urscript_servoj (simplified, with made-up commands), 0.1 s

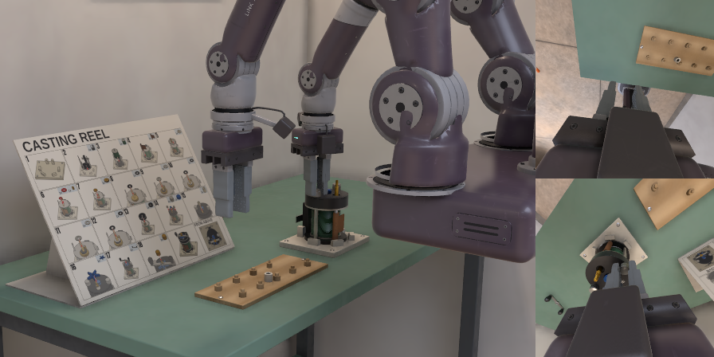R joints 3 28 31 88 0 33 -156, 466 -212 977, -1 0 -100, 46 89 0, 16. L joints 0 7 33 111 0 29 0, 369 190 1033, 0 0 -100, -1 -100 0, 32. Torso joints 797. Base. Camera -401 1183 1348, 57 -80 -21, -81 -58 1
right: servoj([0.0561, 0.4957, 0.5462, 1.5272, -0.0004, 0.5781, -2.7163])
right: rq_move(210)
left: servoj([0.0009, 0.1139, 0.5846, 1.9374, -0.0065, 0.5077, -0.0017])
left: rq_move(169)
set_torso([0.797])
set_base([0.000, 0.000, 0.0000])

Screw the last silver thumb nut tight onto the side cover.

right: servoj([0.0568, 0.4950, 0.5464, 1.5280, 0.0025, 0.5787, -2.5101])
right: rq_move(226)
